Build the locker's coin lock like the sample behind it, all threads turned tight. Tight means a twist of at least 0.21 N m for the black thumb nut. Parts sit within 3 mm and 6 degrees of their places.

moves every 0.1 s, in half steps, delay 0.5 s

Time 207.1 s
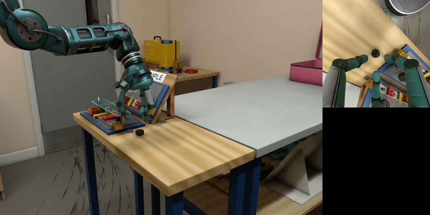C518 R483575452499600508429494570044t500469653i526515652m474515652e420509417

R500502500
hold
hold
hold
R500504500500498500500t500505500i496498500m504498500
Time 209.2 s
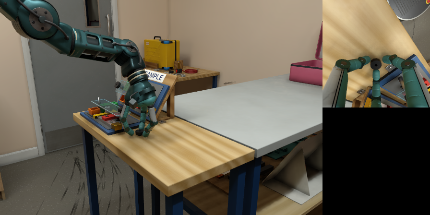C518 R483587452492599507424490564032t500476653i521512653m479512653e427504421

R500488500
R500474500500498500500
R496458504501494496500
R489448508503490492500
R479448513504486484500
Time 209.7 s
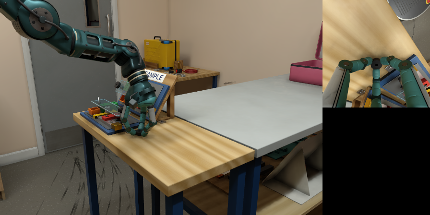C518 R483587452492599507424489564022t500481652i517510652m484509652e427504421

R473452516506480477500
R465454521508470472500
R458456528511462466500
R443464537510454465500
R431472547508446466500
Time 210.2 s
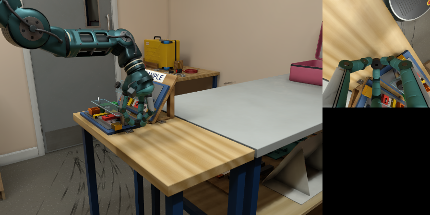C518 R482578454496600508420492560022t500481652i517510652m484509652e421508417

R421480557504436473500
R418488562499432482500
R418496562493432487500
R418500562490434490500
R422500561486436497500
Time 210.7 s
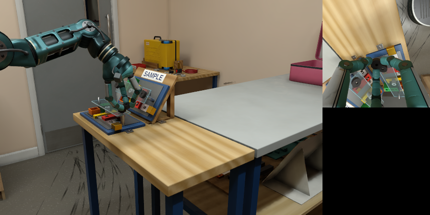C518 R471567461520596518406513531022t500481652i517510652m484509652e403520407

R425500558480438503500
R434500552475444508500
R443500548470450513500
R453500541469458514500
R459502535470464516500i487493494m512495495
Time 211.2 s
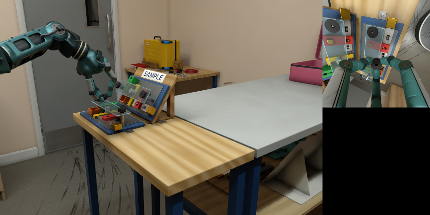C518 R449564478520594526408527471022t500481652i517510652m484509652e391523399

R460502531475470514500m512495495
R465502530480474511500m512495495
R467506524487480507500m512495495
R473508521492486506500m512495494
R479510516494490503500m512495494
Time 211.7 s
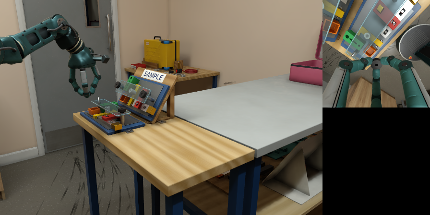C518 R433565490502600507430506429022t500481652i517510652m484509652e394520411

R486510511m512495494
R493508504500498500500m512495495
Rm512495495
Rm512495494
Rm512495494
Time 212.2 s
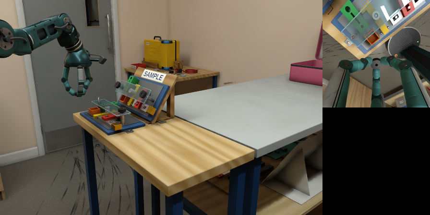C518 R425566496495600492444490417022t500481652i517510652m484510652e397514424

Rm512495494 B501500500
Rm512495494 B510500500
Rm512495494 B525500500
Rm512495494 B539500501
Rm512495495 B544500501
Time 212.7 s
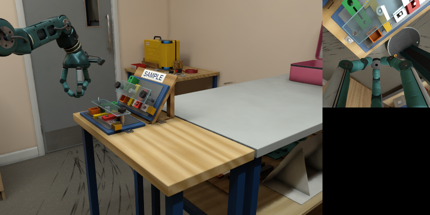C518 R423567497494599491447490416022t500481652i517510652m484509652e396514425

Rm512495495 B539500501
Rm512495494 B526500500
Rm513495494
Rm513495494
Rm512495494
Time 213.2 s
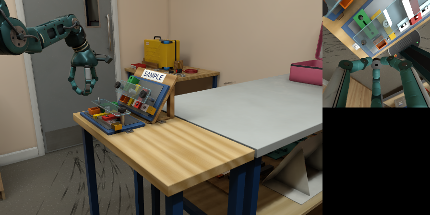C518 R432567503495600492447490416022t500481652i517510652m484509652e404514430

Rm512496494
Rm512496494
Rm512496494
Rm512496495
Rm512496495
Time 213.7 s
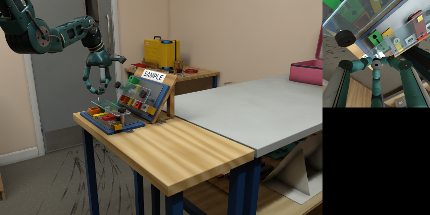C518 R441568509494599491447489416022t500481652i517510652m484509652e413514436

Rm512496495
Ri487493494m513496495
Ri487493494m513496495
R503504503501500499500t500508496i487493493m513496494
R500504500501500496500i487493493m513496494
